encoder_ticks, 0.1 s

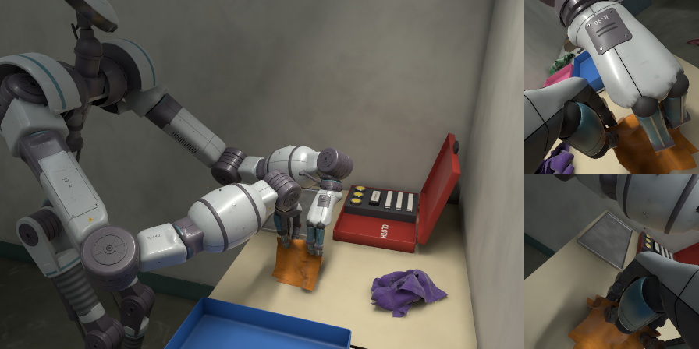R joints 69 26 -60 94 75 -69 -36, 660 64 104, 3 -1 -100, 2 100 0, 1, tips 21 50 151, 30 70 153, 6 72 153. L joints 59 16 -27 79 64 -92 -57, 747 60 105, -2 -1 -100, -4 100 -1, 0, tips 22 -51 151, 29 -71 153, 6 -70 153. Torso joints 511. Base. Camera 974 -1063 802, -30 87 -38, 94 33 0
2830,2346,1360,3118,2896,1268,1635,1,21,50,151,30,70,153,6,72,153,2716,2234,1743,2952,2781,1004,1396,0,22,-51,151,29,-71,153,6,-70,153,511,0,0,2048

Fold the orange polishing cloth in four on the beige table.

2838,2349,1365,3142,2897,1253,1659,0,23,61,147,29,65,151,6,70,152,2717,2240,1748,2980,2789,986,1418,0,23,-61,147,29,-63,151,6,-68,151,511,0,0,2048
